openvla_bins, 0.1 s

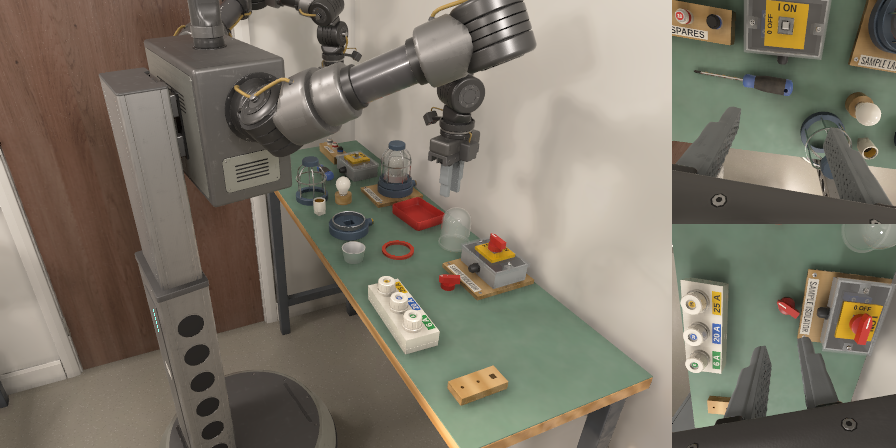R 245 -77 1093, 1 87 50, 75 -34 57, 24. L -4 -384 1612, 3 86 50, 31 47 -83, 72. Base. Camera 1585, -2 -87 -50

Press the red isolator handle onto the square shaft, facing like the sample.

131 146 135 128 110 116 57 118 115 114 128 130 130 167 128 128 128
